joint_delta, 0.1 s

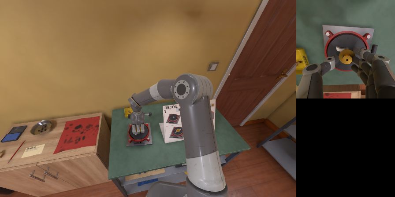R joints -9 43 33 100 -45 53 -150, 523 315 94, 0 0 -100, -97 -23 0, 39, tips 0 -32 176, 30 30 178, 0 30 178, -30 30 178. Torso joints 795. Base. Camera 23 169 851, 74 10 -66, 14 -99 0

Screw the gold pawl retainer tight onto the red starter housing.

R498500498500500500506501t500500500i500500500m500500500r500499500 B500500500
